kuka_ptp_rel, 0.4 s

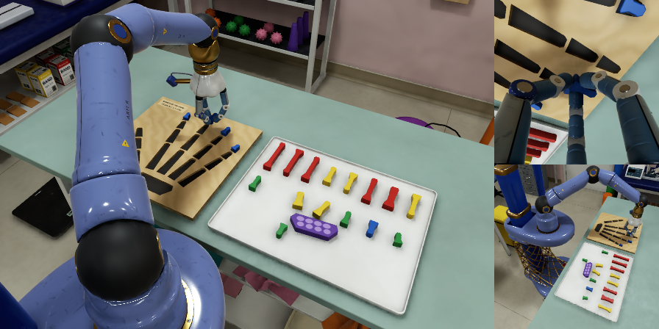R joints -45 60 -44 70 41 66 2, 597 215 63, -1 -1 -100, 100 -5 -1, 10, tips 0 -13 146, 11 6 147, -12 6 147. Torso joints 500. Base. Camera -113 -287 741, 62 34 -71, 48 -88 -1

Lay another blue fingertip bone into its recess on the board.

PTP_REL {A1 3.65, A2 6.26, A3 1.70, A4 -12.56, A5 0.04, A6 3.80, A7 3.39}
GRIP(0.0)
